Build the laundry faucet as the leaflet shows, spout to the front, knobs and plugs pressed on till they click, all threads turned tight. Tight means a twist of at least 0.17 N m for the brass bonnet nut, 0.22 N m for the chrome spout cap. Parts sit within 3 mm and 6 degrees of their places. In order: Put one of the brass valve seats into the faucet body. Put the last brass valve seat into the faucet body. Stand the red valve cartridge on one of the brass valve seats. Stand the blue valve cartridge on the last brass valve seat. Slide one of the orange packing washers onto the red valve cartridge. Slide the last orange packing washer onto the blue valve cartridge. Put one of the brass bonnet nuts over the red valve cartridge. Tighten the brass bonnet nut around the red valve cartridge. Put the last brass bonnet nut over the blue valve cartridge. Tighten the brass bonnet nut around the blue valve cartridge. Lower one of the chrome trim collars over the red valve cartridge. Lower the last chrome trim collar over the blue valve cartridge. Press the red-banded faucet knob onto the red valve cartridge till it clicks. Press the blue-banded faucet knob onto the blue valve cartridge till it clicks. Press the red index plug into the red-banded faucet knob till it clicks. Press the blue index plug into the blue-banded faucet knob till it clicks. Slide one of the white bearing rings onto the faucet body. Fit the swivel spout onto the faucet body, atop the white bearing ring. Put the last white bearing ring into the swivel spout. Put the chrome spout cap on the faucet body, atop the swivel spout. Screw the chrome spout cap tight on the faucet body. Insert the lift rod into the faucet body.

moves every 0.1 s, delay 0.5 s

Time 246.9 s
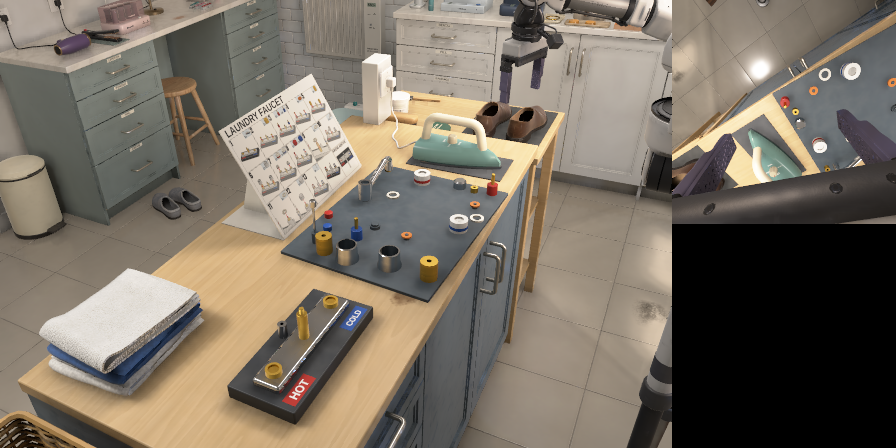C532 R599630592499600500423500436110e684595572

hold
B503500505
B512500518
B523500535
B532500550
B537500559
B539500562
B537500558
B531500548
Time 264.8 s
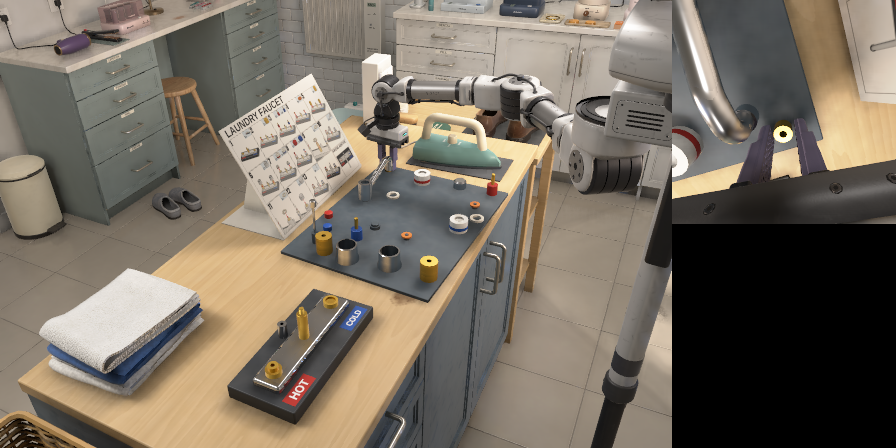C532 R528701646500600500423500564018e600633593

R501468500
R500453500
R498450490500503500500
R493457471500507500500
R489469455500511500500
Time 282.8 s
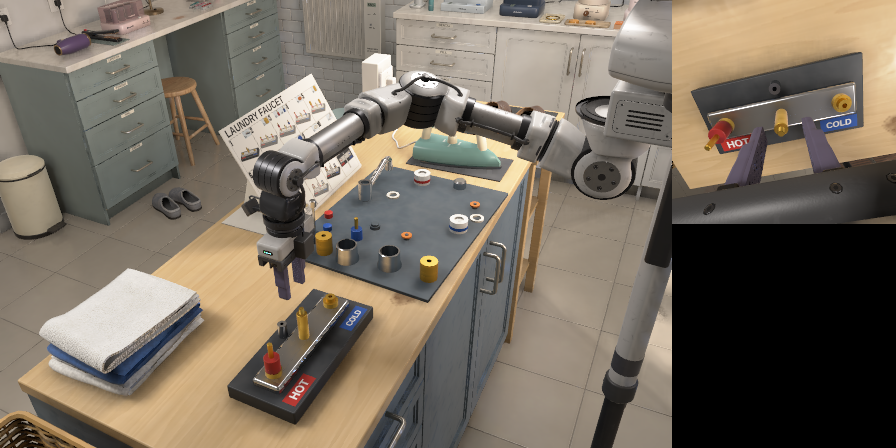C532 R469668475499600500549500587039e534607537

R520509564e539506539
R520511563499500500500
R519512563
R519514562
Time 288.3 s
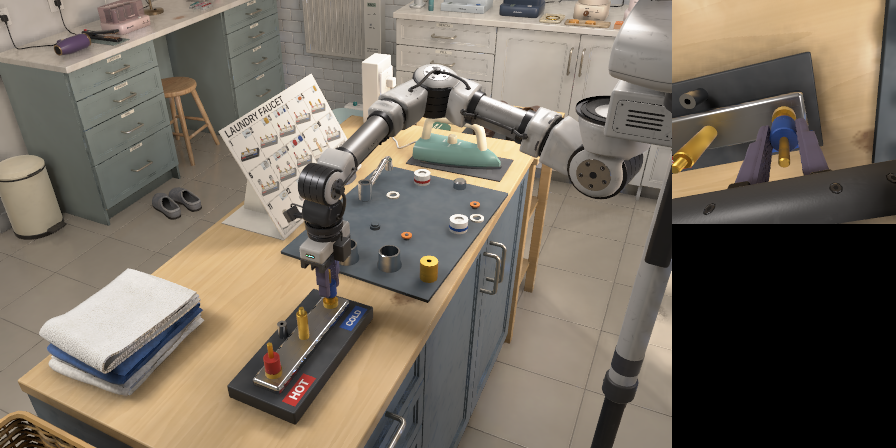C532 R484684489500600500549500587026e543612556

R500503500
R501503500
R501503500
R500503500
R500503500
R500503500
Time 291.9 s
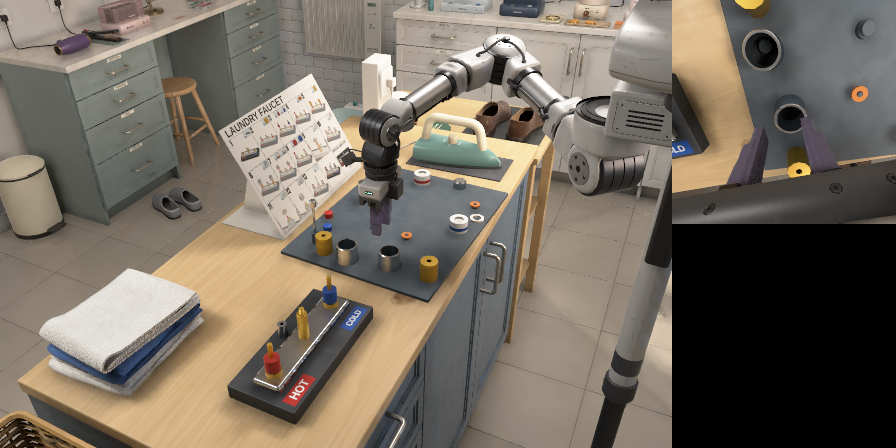C532 R515680536499600500549500587037e585607586

R506515509
R502510504
R501505501
R500502500
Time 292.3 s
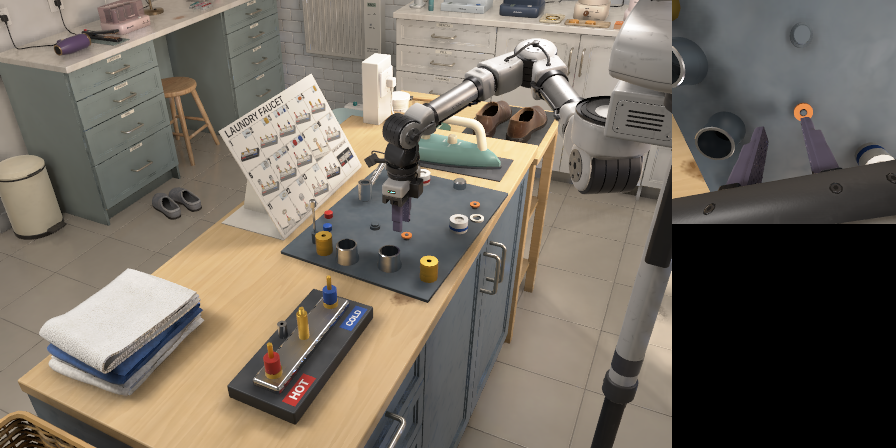C532 R528691554500600500549500587037e605613592

hold
hold
hold
R500506500
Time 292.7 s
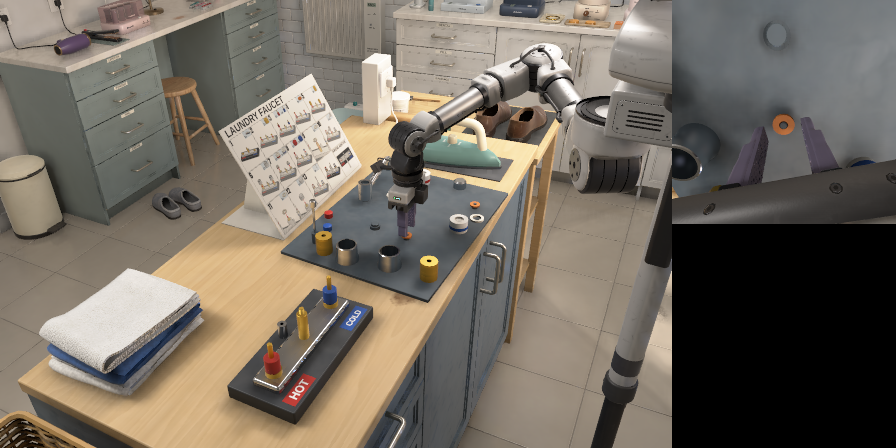C532 R530697558500600500549500587037e610616593

R500512500
R500510499
hold
hold
hold
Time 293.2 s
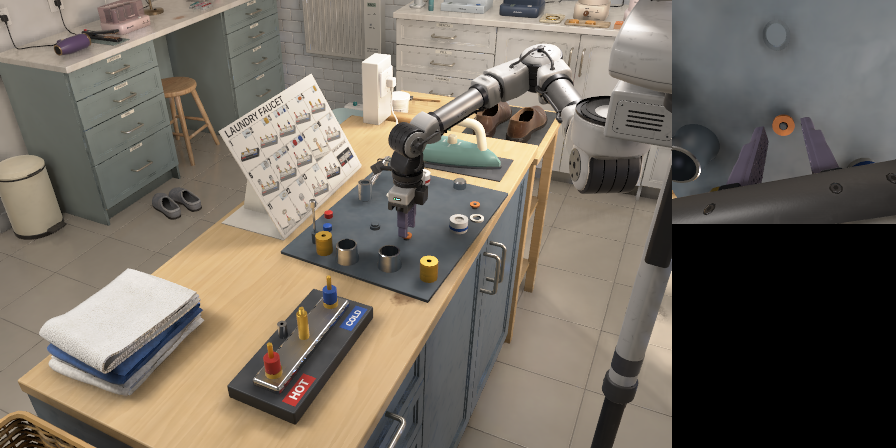C532 R530698558500600500549500587037e610616593

R500500501500500500463
hold
hold
hold
hold
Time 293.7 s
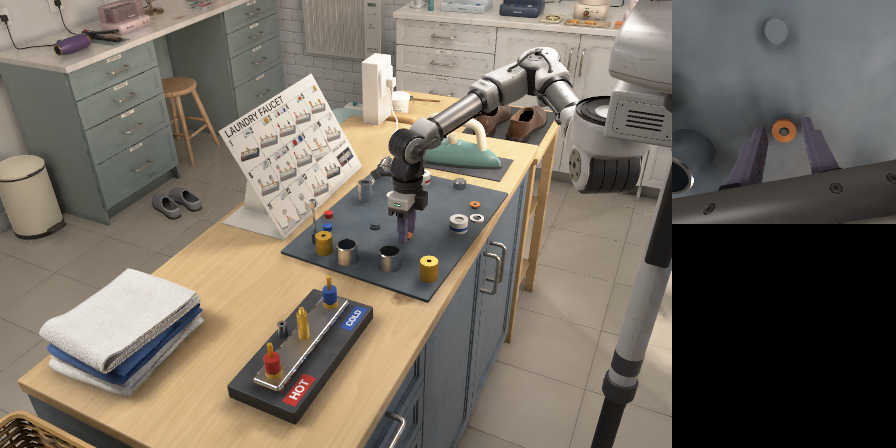C532 R530701558500600500549500587037e609618593

hold
R500495500
R500487499e503497500
R496479493
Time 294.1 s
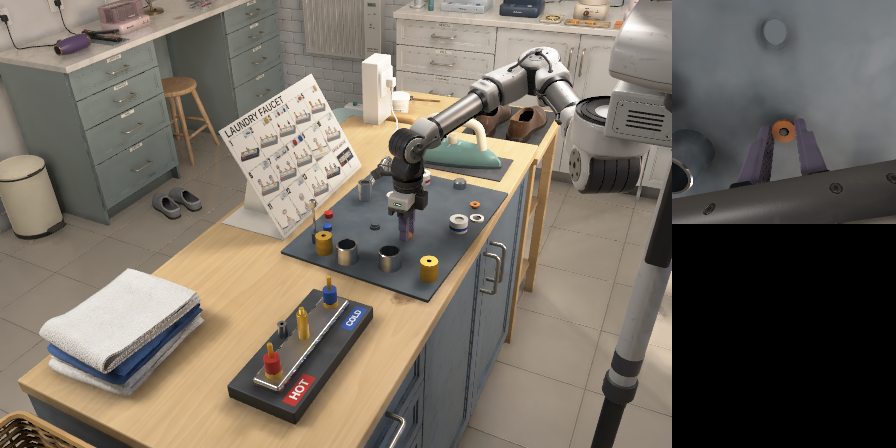C532 R530701558500600500549500587024e609618593

R491472484
R483468471
R476470459
R471474450
R470477448
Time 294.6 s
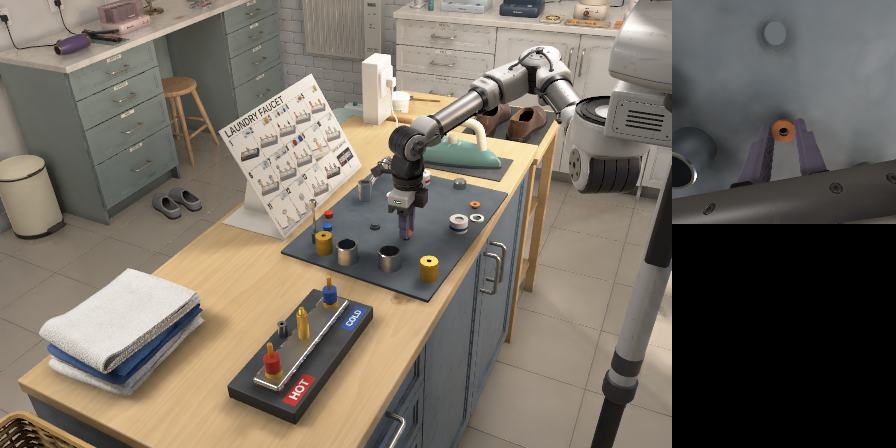C532 R530698558500600500549500587024e610617593

R469481447
R468483446
R469485445
R469487445
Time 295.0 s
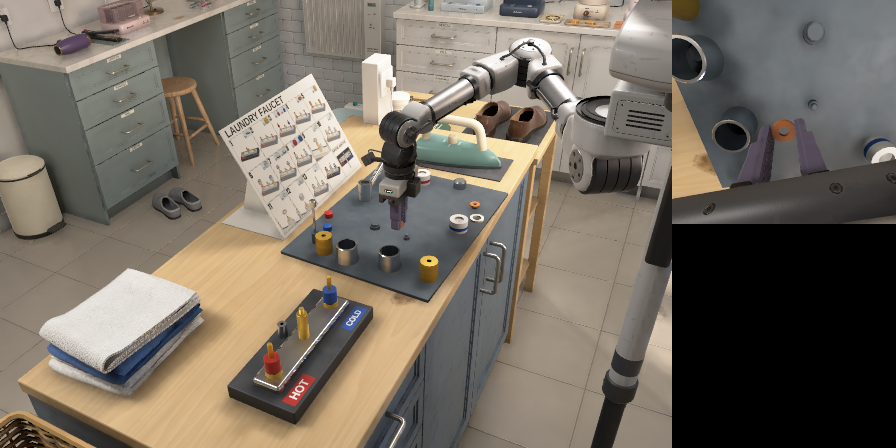C532 R523685546500600500549500587024e599611591

R468489445
R468490445
R468491445
R468492444
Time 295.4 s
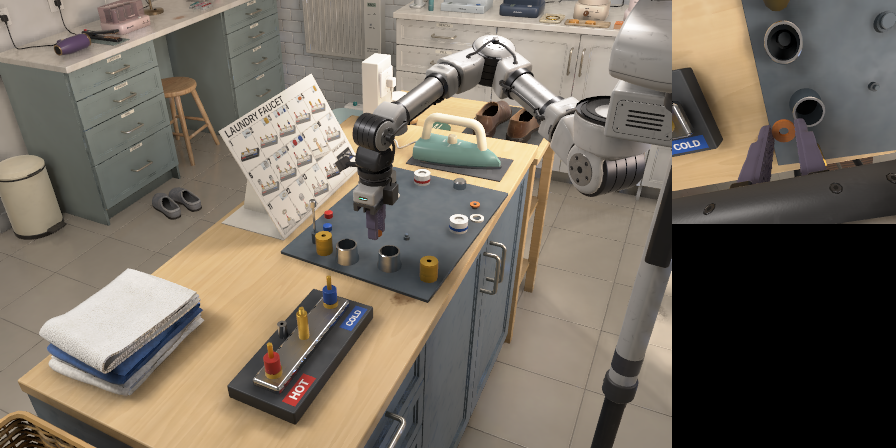C532 R508677523500600500549500587024e575606581

R468493444
R467495444
R467498444
R467500444
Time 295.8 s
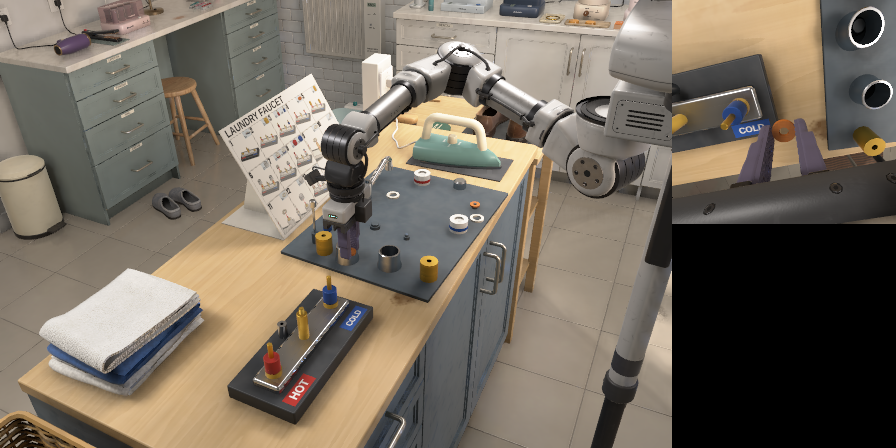C532 R493671500500600500549500587024e554604565

R469502447
R471506451
R476509461501500501500
R484511474
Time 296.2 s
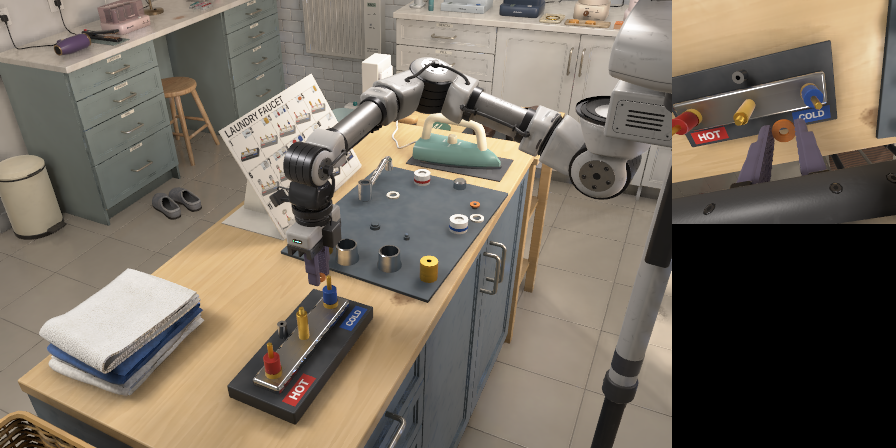C532 R478668476500600500549500587024e537606543

R490511487
R495509496
R498505499
hold
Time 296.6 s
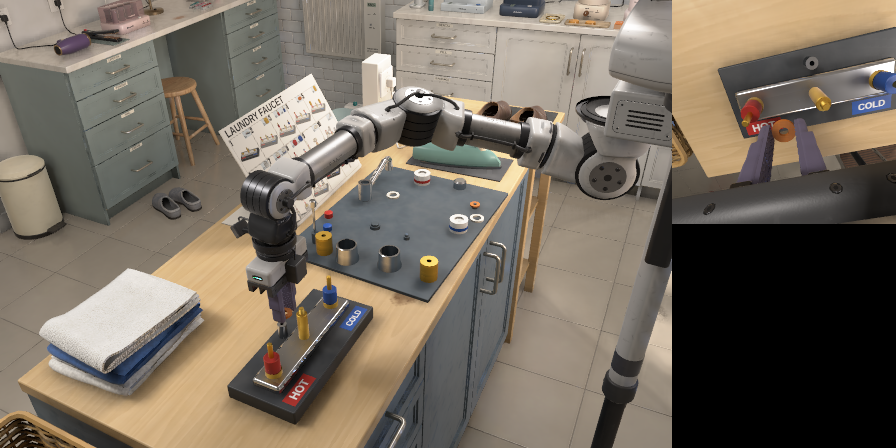C532 R464668453501600500549500587024e527611516

hold
hold
R500501500
R500502500
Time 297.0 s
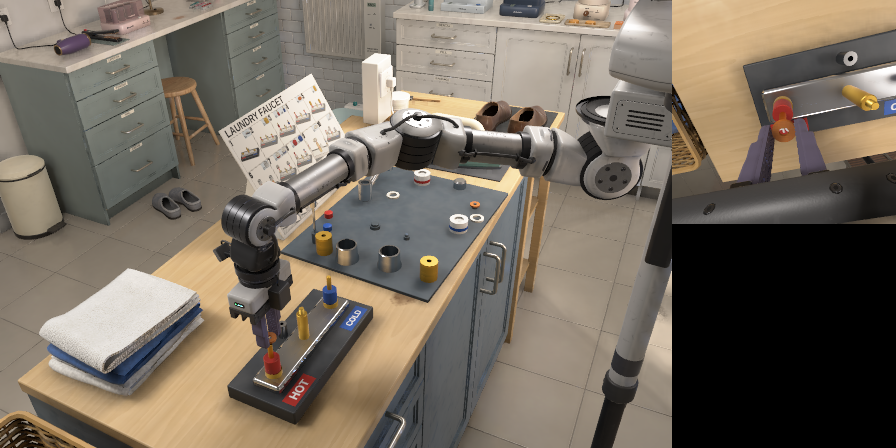C532 R459673445500600500549500587024e525615505

R500503500
R500503500
R500503500
R500503500
R500503500
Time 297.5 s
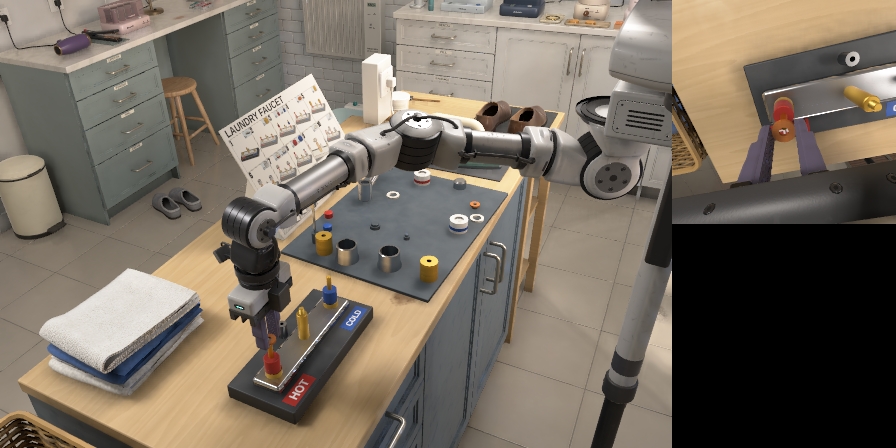C532 R458673445500600500549500587024e525615505

R500503500
R500503500
R500504500
R500505500
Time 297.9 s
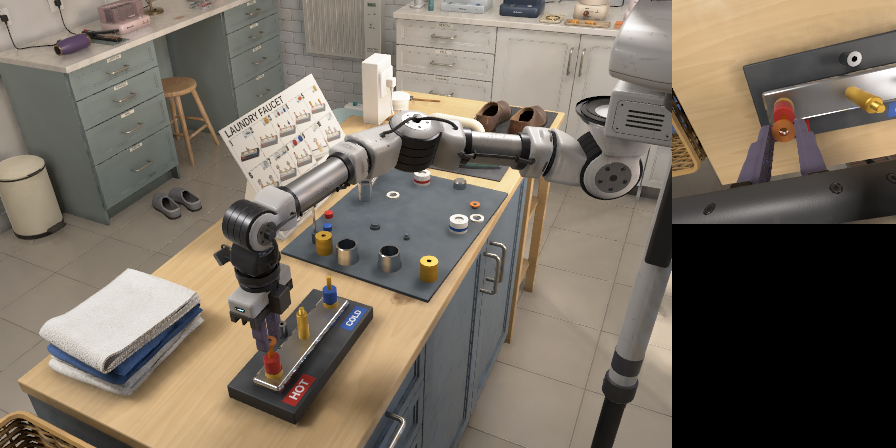C532 R458674445500600500549500587024e525616505

R500506500
R500506500
R500505500
R500505500
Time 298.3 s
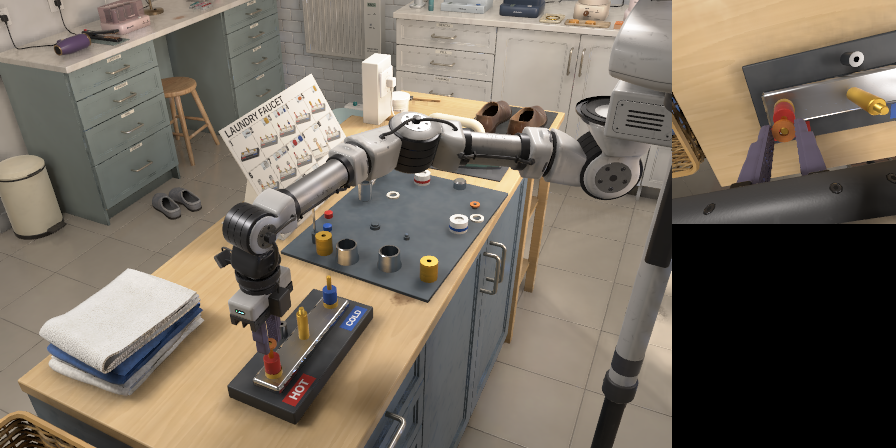C532 R458676445500600500549500587024e525616505

R500505501
R500505501
R500505500
R500506500
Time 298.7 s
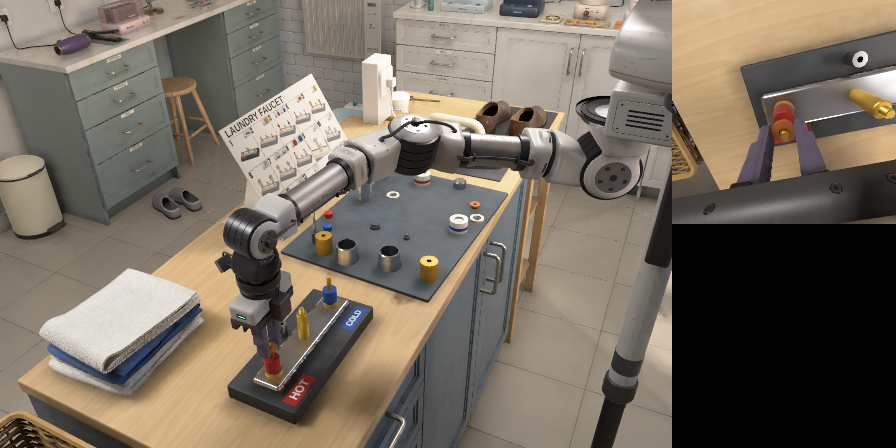C532 R458678445500600500549500587024e525617505

R500506500
R500504500
hold
hold
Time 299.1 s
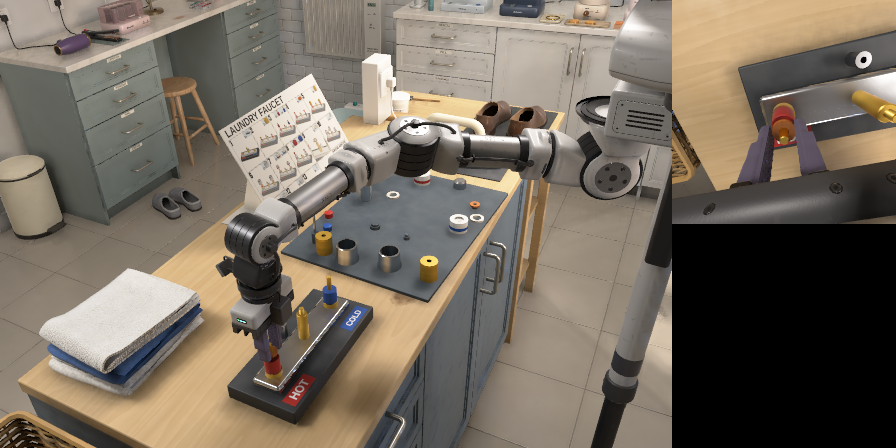C532 R458680445500600500549500587024e525618505

R500501500500500500513
hold
hold
hold
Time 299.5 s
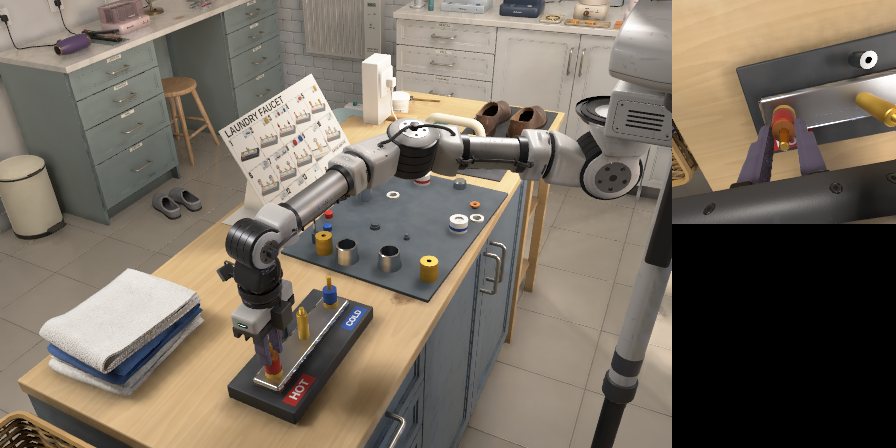C532 R458682445500600500549500587024e525619505

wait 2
R500494501
R501483502
R507472509
R515464520500501500500
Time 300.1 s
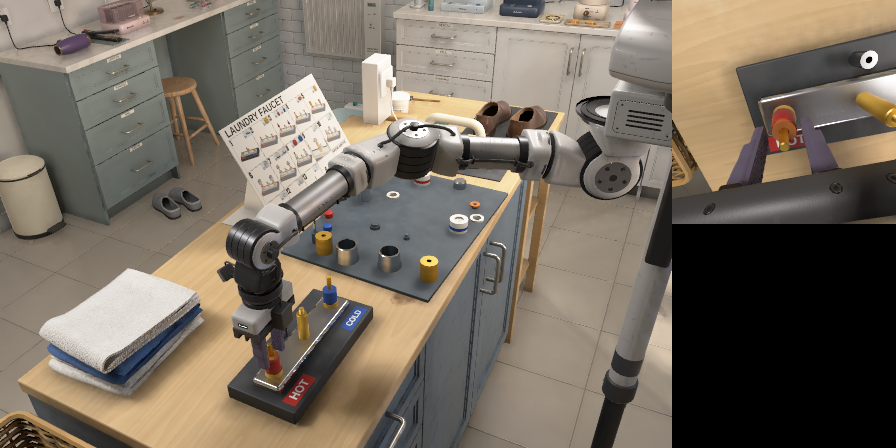C532 R458683445500600500549500587037e525619505

R524464533
R532472543499502499500
R536482548499502499500e518483562
R538489550500502499500e523487561
